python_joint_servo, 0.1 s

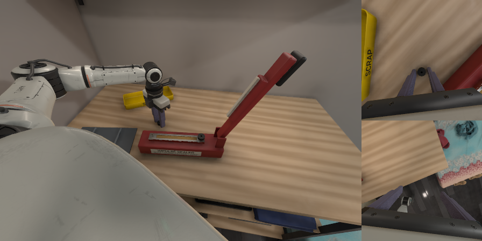R joints 114 46 -102 81 -75 98 -146, 518 -301 246, 0 0 -100, 0 -100 0, 128. L joints 62 73 -73 97 81 -81 16, 428 436 19, 0 0 -100, -12 -99 0, 38. Torso joints 347. Base. Head 40 46. Camera 132 52 517, 53 45 -72, 64 -77 0
right.servo_j([1.985, 0.804, -1.785, 1.412, -1.304, 1.702, -2.547])
right.gripper.move(0.128)
left.servo_j([1.089, 1.281, -1.282, 1.691, 1.413, -1.415, 0.285])
left.gripper.move(0.038)
torso.move(0.347)
base.move(0.000, 0.000, 0.000)
head.move(0.699, 0.800)

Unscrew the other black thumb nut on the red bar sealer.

left.servo_j([1.100, 1.286, -1.274, 1.698, 1.419, -1.431, 0.285])
